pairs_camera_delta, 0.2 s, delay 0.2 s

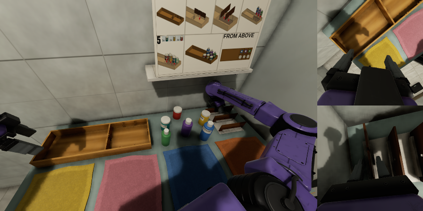R 408 24 746, 49 59 65, 17 66 -73, 36. L -435 122 380, 17 58 79, 77 43 -48, 94. Base. Head -25 42. Camera 1358, 0 -74 -67

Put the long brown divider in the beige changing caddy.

R: position x=+0 y=+0 z=+1 rotation rx=-0.1 ry=+0.0 rz=+0.0 grip=-9 | L: position x=+0 y=+0 z=+0 | base forward=+0 left=+0 turn_left=+0.0
